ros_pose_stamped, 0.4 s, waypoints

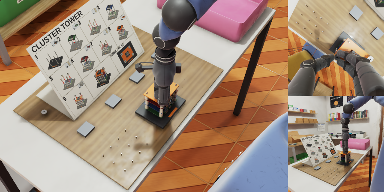R 502 -12 140, -1 2 -100, 81 -59 -2, 5, tips 0 -15 177, 15 12 178, -15 13 179. Camera -79 463 1088, 51 -35 -78, -57 -82 0
pose: {position: {x: 0.5020, y: -0.0118, z: 0.1396}, orientation: {x: -0.890, y: -0.455, z: 0.002, w: 0.011}}
gripper: {position: 0.0050}
thumb: {thumb_x: 0.0000, thumb_y: -0.0152, thumb_z: 0.1770}
index: {index_x: 0.0152, index_y: 0.0115, index_z: 0.1778}
middle: {middle_x: -0.0152, middle_y: 0.0131, middle_z: 0.1786}

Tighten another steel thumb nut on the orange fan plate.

pose: {position: {x: 0.5040, y: -0.0108, z: 0.1371}, orientation: {x: -0.997, y: -0.081, z: 0.004, w: 0.010}}
gripper: {position: 0.0044}
thumb: {thumb_x: 0.0000, thumb_y: -0.0132, thumb_z: 0.1771}
index: {index_x: 0.0152, index_y: 0.0134, index_z: 0.1786}
middle: {middle_x: -0.0152, middle_y: 0.0127, middle_z: 0.1779}
